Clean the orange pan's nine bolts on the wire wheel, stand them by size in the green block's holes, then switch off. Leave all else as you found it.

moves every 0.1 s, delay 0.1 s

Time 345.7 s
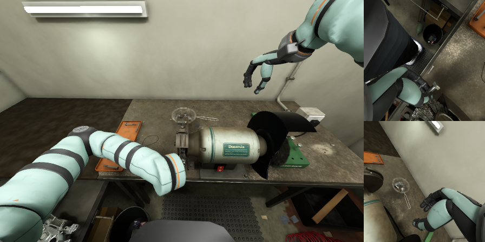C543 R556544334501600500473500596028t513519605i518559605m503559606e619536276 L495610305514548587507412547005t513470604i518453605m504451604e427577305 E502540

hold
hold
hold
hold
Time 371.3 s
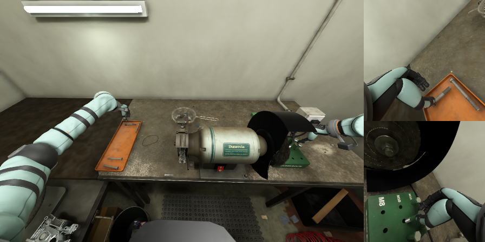C543 R629607332502600504451497587010t513528604i518549605m503551606e634574239 L420620384502600497504497400024t513479604i518443605m504442605e399580291 E502540

hold
hold
hold
hold
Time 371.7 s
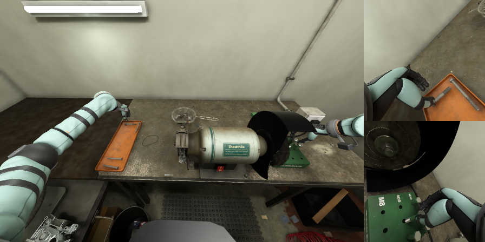C543 R629607332502600504451497587010t513528604i518549605m503551606e634574239 L420620384502600497504497400024t513479604i518443605m504442605e399580291 E502540

hold
hold
hold
hold
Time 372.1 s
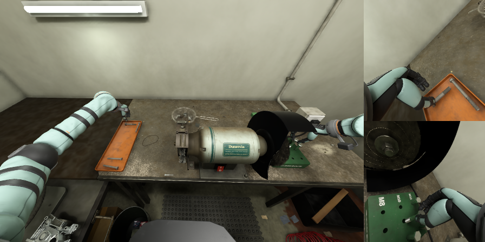C543 R629607332502600504451497587010t513528604i518549605m503551606e634574239 L420620384502600497504497400024t513479604i518443605m504442605e399580291 E502540

hold
hold
hold
hold
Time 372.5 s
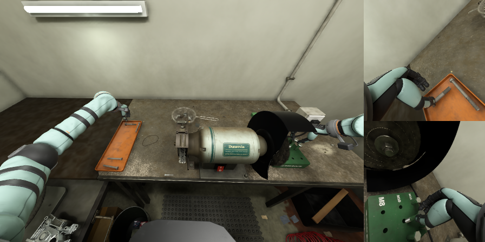C543 R629607332502600504451497587010t513528604i518549605m503551606e634574239 L420620384502600497504497400024t513479604i518443605m504442605e399580291 E502540

hold
hold
hold
hold
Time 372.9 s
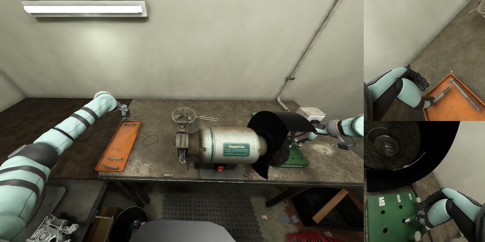C543 R629607332502600504451497587010t513528604i518549605m503551606e634574239 L420620384502600497504497400024t513479604i518443605m504442605e399580291 E502540

hold
hold
hold
hold
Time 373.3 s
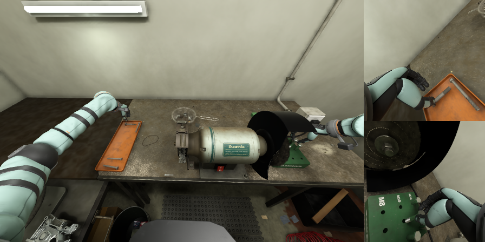C543 R629607332502600504451497587010t513528604i518549605m503551606e634574239 L420620384502600497504497400024t513479604i518443605m504442605e399580291 E502540

hold
hold
hold
hold
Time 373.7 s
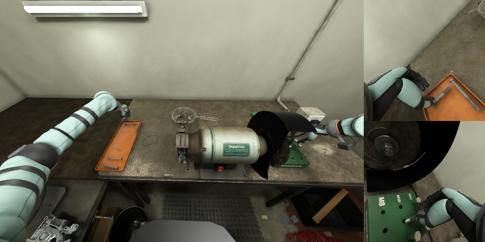C543 R629607332502600504451497587010t513528604i518549605m503551606e634574239 L420620384502600497504497400024t513479604i518443605m504442605e399580291 E502540

hold
hold
hold
hold
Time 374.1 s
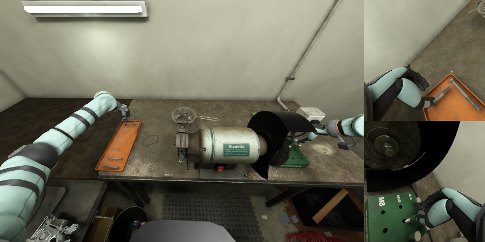C543 R629607332502600504451497587010t513528604i518549605m503551606e634574239 L420620384502600497504497400024t513479604i518443605m504442605e399580291 E502540

hold
hold
hold
hold
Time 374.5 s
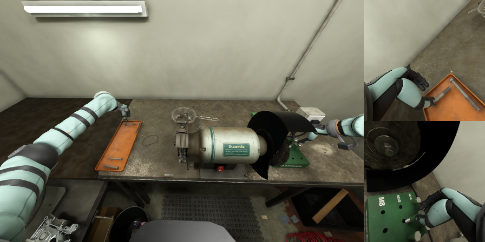C543 R629607332502600504451497587010t513528604i518549605m503551606e634574239 L420620384502600497504497400024t513479604i518443605m504442605e399580291 E502540

hold
hold
hold
hold
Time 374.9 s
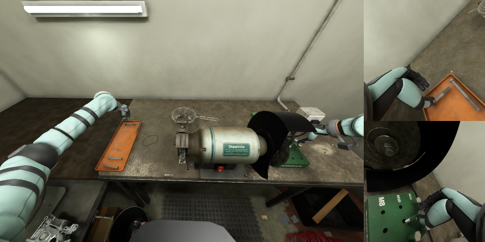C543 R629607332502600504451497587010t513528604i518549605m503551606e634574239 L420620384502600497504497400024t513479604i518443605m504442605e399580291 E502540

hold
hold
hold
hold
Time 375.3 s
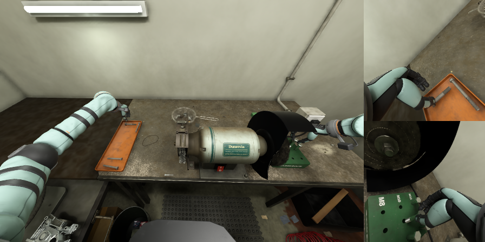C543 R629607332502600504451497587010t513528604i518549605m503551606e634574239 L420620384502600497504497400024t513479604i518443605m504442605e399580291 E502540

hold
hold
hold
hold
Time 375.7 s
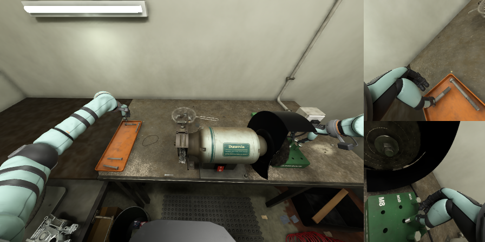C543 R629607332502600504451497587010t513528604i518549605m503551606e634574239 L420620384502600497504497400024t513479604i518443605m504442605e399580291 E502540

hold
hold
hold
hold
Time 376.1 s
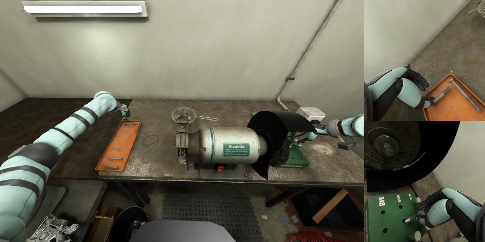C543 R629607332502600504451497587010t513528604i518549605m503551606e634574239 L420620384502600497504497400024t513479604i518443605m504442605e399580291 E502540

hold
hold
hold
R499502498 L500505500t500497500i500502500m500503500
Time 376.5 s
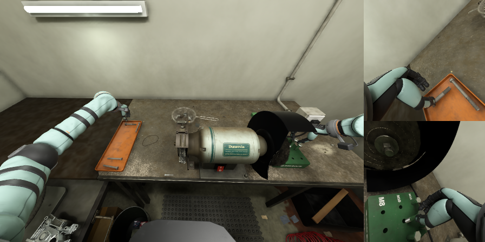C543 R629607332502600504451497587010t513528604i518549605m503551606e634574239 L420620384502600497504497400024t513479604i518443605m504442605e399580291 E502540

R498504498 L500509499t500496499m500501500
R499505498 L501515499t500498500i500501500
R500504498 L501521499500501501500t500497500i500501500
R500504499 L501521499t501492499i500505499m500502500
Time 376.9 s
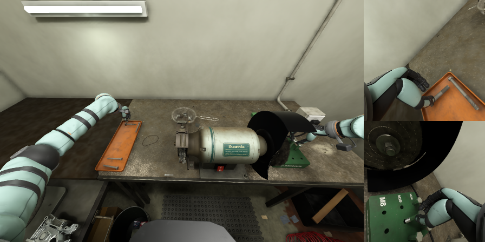C543 R629608331502600504451497587010t513528604i518549605m503551606e634575239 L420623384501600497504497400020t513476604i518444605m504444605e400581291 E502540

R500504499 L500518499500501500500t500499500i500501500m499500500
R500505499 L500514500t500495498i500504499m500503499
R500506499 L500510500t499504501i500498501m500500501
L500507499m500500501
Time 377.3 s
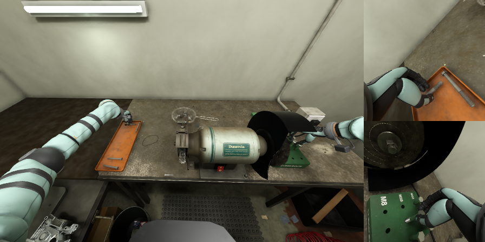C543 R629610331502600504451497587010t513528604i518549605m503551606e634576239 L420631384501600497502497400015t513473604i518447605m503445605e402584291 E502540

L500506499t500505501
hold
hold
hold
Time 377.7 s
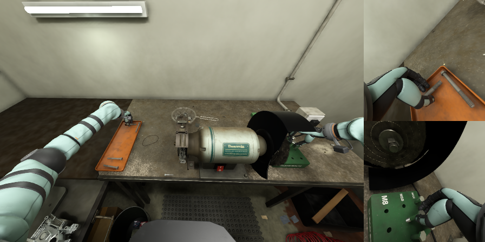C543 R629611331502600504451497587010t513528604i518549605m503551606e634576239 L420632385501600498503498400018t513476604i518445606m503445605e402585291 E502540

hold
Rt498509497i500498499
hold
R500501501
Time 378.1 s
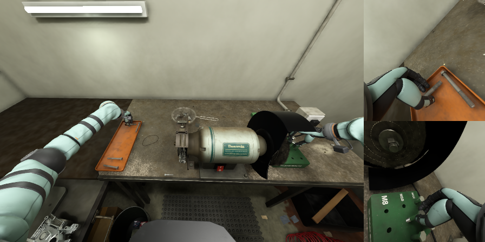C543 R629611331502600504451497587010t513528604i518549605m503551606e634576239 L420632385501600498503498400019t513477604i518445606m503446605e402585291 E502540

hold
hold
Lm500498501
hold
